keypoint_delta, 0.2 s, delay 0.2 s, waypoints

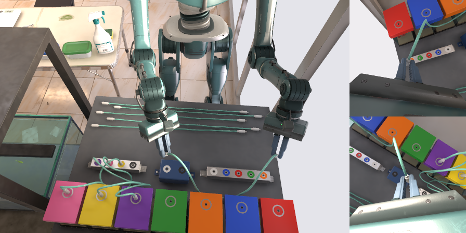R -37 680 299, 14 86 -49, -78 -21 -59, 10. L 318 692 298, -5 84 -54, -80 28 52, 10. Base. Camera 881, -1 85 53, 100 1 0

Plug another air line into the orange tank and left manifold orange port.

R560506459514464453526472471 L512519497491467457481477475 B500500500
